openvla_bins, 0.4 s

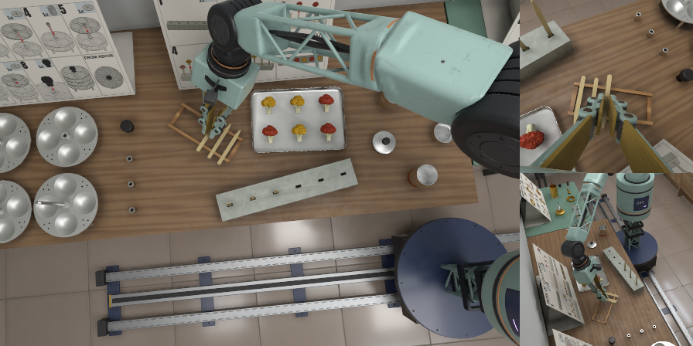R -128 -119 945, -26 46 85, -85 -53 2, 9. Base. Camera 1807, 0 -13 -99

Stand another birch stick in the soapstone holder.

151 141 93 162 102 136 9 128 128 128
